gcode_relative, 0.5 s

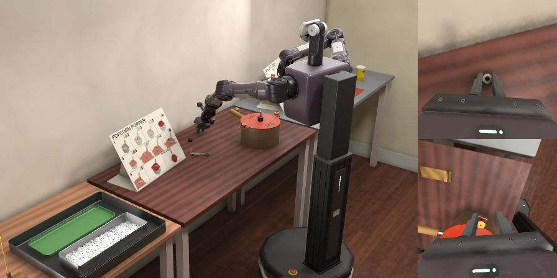R 437 -193 965, 0 0 -100, -87 -49 0, 42. L 735 183 798, 57 -8 -82, -14 -99 0, 20. Base. Camera -1632 1949 2146, 71 -55 -43, -61 -79 0

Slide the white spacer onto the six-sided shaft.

T1 G91 G1 X0.3 Y0.0 Z-0.2
T2 G91 G1 X-27.8 Y-14.4 Z50.9 A0.0 B0.0 C-1.5 S0.0
